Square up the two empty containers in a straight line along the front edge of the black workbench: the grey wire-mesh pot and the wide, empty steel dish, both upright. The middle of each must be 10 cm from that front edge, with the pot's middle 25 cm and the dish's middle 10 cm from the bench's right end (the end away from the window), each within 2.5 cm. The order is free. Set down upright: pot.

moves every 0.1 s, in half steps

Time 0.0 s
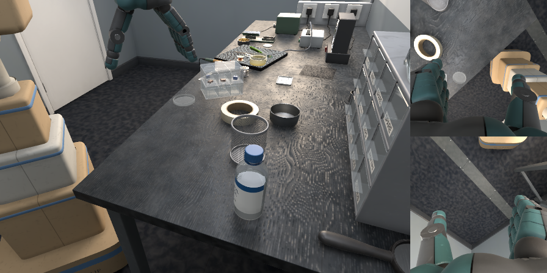C536 R342546259499600501592500540157t500404681i543593684m514593684r486593684l457593684e301507326 L465547408499600501409500460156t500597680i543407683m514407683r486407683l457407683e470451485

R497498503 L497492508t500499500i500501500m500501500r500501500l500501500
L513492499497498497500t500494500i500506500m500506500r500506500l500506500
L534494484493496496500t500488500i500512500m500512500r500512500l500512500
L556498472487494493500t500488500i500512500m500512500r500512500l500512500
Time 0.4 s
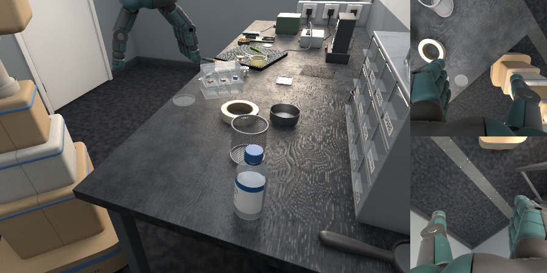C536 R342546259499600501592501540157t500404681i543593684m514593684r486593684l457593684e301507326 L470547404501600498409500458149t500590681i543415684m514415684r486415684l457415684e471456486

L567502463480490488500t500489500i500511500m500511500r500511500l500511500
L566504462475486482500t500490499i500511500m500511500r500511500l500511500
R496496501 L560508465472484480500t500490500i500511500m500511500r500511500l500511500
L555508467472484480500t500490500i500504500m500504500r500504500l500504500
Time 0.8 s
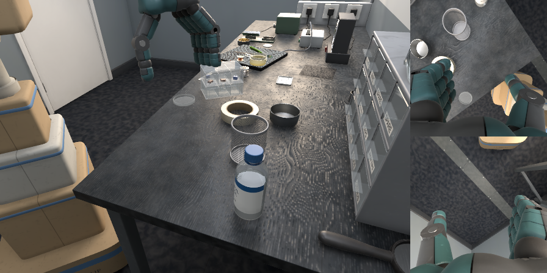C536 R342546259499600501592501540157t500404681i543593684m514593684r486593684l457593684e301507326 L484550395514597481414503449125t500578681i543427684m514427684r486427684l457427684e471462488

L553510469471484481500t500497500i500504500m500504500r500504500l500504500
L555512467469486479500t500497500i500503500m500503500r500503500l500503500
L555514467471486478500t500501500i500499500m500499500r500499500l500499500
L555516467472484480500t500493500i500502500m500502500r500502500l500502500
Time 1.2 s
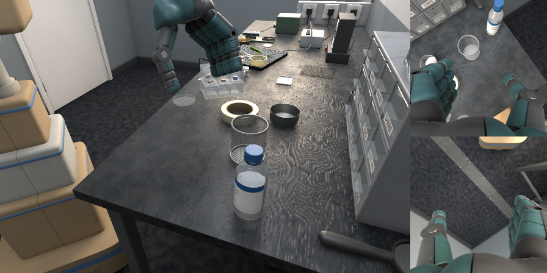C536 R342546259499600501592501540157t500404681i543593684m514593684r486593684l457593684e301507326 L497553387530588464421503439120t500575681i543429684m514429684r486429684l457429684e469473491

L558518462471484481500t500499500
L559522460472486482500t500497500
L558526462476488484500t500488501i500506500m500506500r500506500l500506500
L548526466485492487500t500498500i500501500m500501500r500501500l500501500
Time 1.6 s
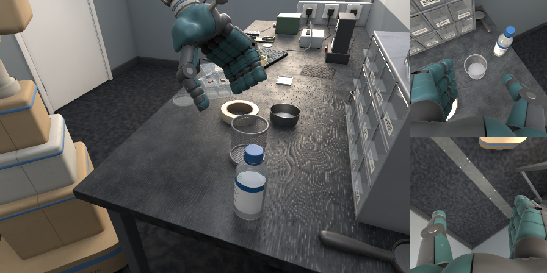C536 R342546259499600501592501540157t500404681i543593684m514593684r486593684l457593684e301507326 L511559378543577453427500432111t500570681i543432684m514432684r486432684l457432684e464497491

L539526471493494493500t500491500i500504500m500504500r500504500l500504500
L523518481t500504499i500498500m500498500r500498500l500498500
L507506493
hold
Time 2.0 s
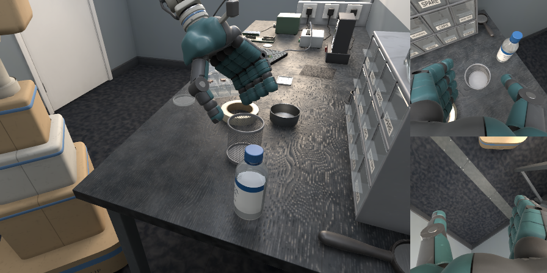C536 R342546259499600501592501540157t500404681i543593684m514593684r486593684l457593684e301507326 L515563374545576453428500431112t500569681i543432684m514432684r486432684l457432684e461509485

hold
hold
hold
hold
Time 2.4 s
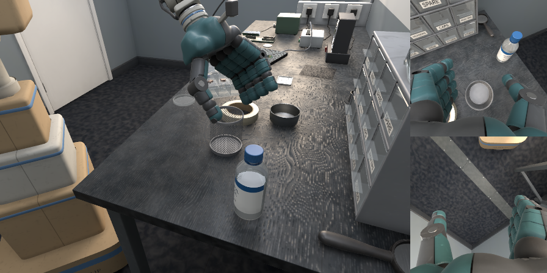C536 R342546259499600501592501540157t500404681i543593684m514593684r486593684l457593684e301507326 L515563375545576453428500431114t500571681i543431684m514431684r486431684l457431684e461509486

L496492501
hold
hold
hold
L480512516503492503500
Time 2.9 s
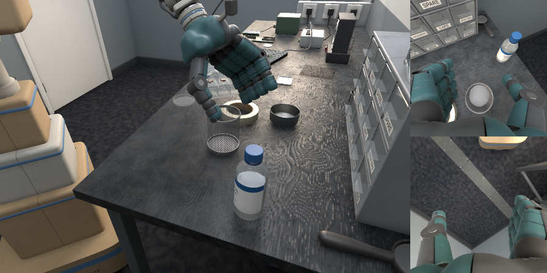C536 R342546259499600501592501540157t500404681i543593684m514593684r486593684l457593684e301507326 L515563375546576453428500430114t500571681i543431684m514431684r486431684l457431684e461508486

L465528530505484509500
L460542536507478510500
L464552532507476510500
L475556521507478510500
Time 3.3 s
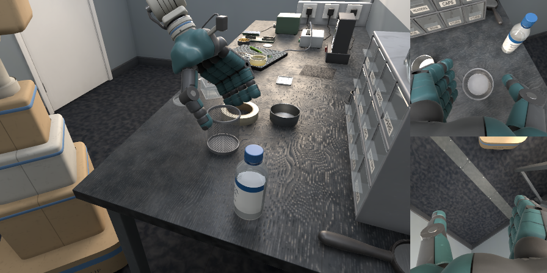C536 R342546259499600501592501540157t500404681i543593684m514593684r486593684l457593684e301507326 L508572381547580463439499421114t500571681i543431684m514431684r486431684l457431684e455517486

L488552511508480509500
L497542503507484507500
L501530499504490504500
L501512499501494501500
